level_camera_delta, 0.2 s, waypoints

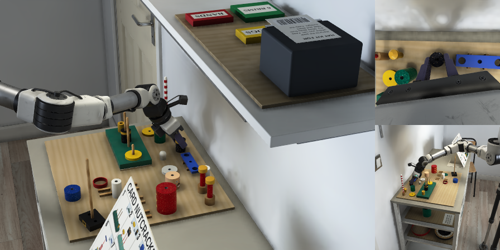R -31 1001 1723, 42 87 27, 54 0 -84, 32. Base. Camera 1044, 0 48 88, 100 1 0

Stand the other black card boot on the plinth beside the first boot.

R497489500500500500498 B500500500
